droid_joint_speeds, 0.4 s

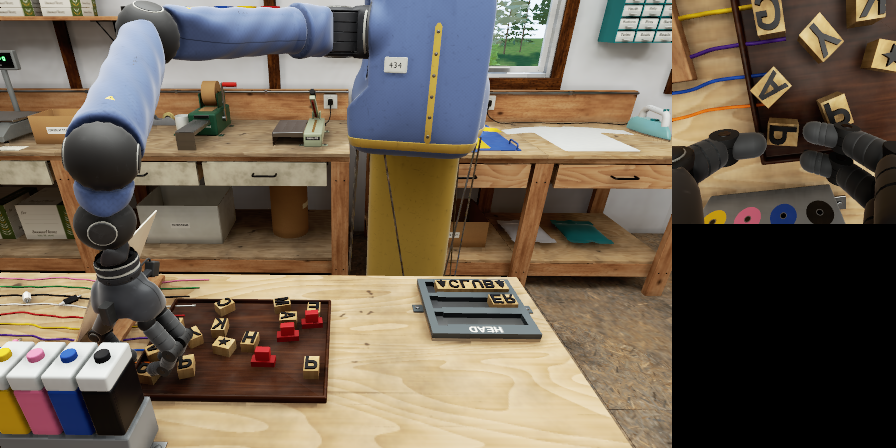R joints 93 32 -114 65 -71 11 32, 943 -348 40, -1 0 -100, -5 100 0, 32, tips 0 -28 159, 15 27 160, -15 27 160. Torso joints 722. Base. Camera 1360 93 554, -87 -23 -44, -25 97 0

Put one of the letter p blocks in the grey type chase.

[-0.01, -0.02, -0.07, -0.01, 0.07, 0.03, 0.02, 0.79, 0.000, 0.000, 0.000, 0.000, 0.000, 0.000, 0.000, 0.000, 0.000, -0.002, 0.000, 0.000, 0.000]
